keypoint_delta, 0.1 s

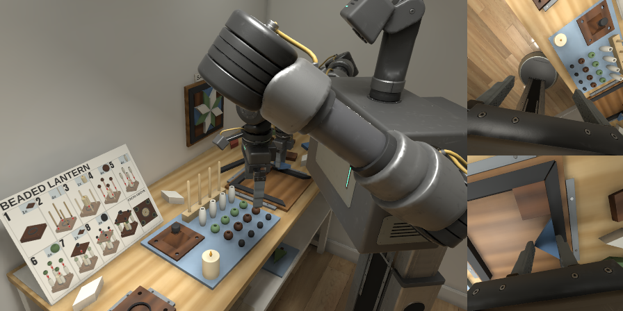R 222 711 1281, 0 100 0, 53 -1 85, 40. L 58 446 677, 0 100 0, -12 0 99, 110. Base. Camera 779, 1 47 88, 100 -3 0

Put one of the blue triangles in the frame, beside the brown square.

R501506499504500507495500490 L500500500
